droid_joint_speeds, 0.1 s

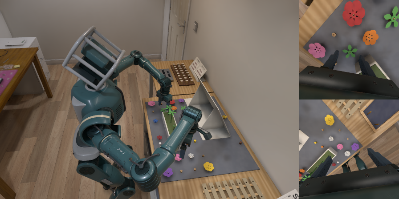R joints 112 58 -96 105 -76 99 -103, 432 -278 246, -1 0 -100, -50 -87 0, 110. L joints 90 50 -104 107 -94 77 -86, 439 219 56, 0 0 -100, 59 -81 0, 61. Torso joints 384. Base. Camera 174 -807 1000, 12 76 -64, 99 -14 2

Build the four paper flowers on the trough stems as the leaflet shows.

[0.00, 0.00, 0.00, 0.00, 0.00, 0.00, 0.00, 0.00, -0.01, 0.00, -0.01, 0.00, -0.01, -0.01, 0.00, 0.44, 0.000, 0.000, 0.000, 0.00]
